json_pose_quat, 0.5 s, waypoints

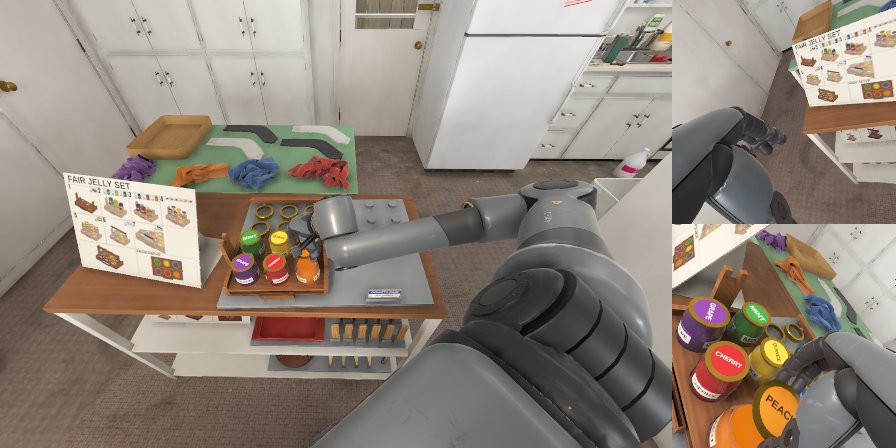R 500 -214 175, 3 0 -100, 100 5 3, 58, tips 16 10 124, 27 84 125, 6 84 125, -13 41 60. L 415 421 445, 0 0 -100, -100 0 0, 96, tips 17 13 122, 29 -106 123, 6 -107 125, -18 -107 121. Base. Head -35 46. Camera 115 -46 693, 57 -40 -72, -57 -82 0
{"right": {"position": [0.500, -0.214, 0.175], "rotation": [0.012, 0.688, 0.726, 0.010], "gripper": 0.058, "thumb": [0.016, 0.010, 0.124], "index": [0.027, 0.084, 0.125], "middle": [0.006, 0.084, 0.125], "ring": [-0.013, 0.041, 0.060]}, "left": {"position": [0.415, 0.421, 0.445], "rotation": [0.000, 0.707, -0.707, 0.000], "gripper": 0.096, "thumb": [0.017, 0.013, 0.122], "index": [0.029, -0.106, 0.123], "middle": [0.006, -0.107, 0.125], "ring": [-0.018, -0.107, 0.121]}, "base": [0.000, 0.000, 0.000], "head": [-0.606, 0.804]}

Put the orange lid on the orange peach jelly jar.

{"right": {"position": [0.501, -0.214, 0.169], "gripper": 0.043, "thumb": [0.016, 0.015, 0.124], "index": [0.027, 0.082, 0.125], "middle": [0.006, 0.083, 0.124]}, "left": {"position": [0.416, 0.421, 0.444]}, "head": [-0.605, 0.803]}
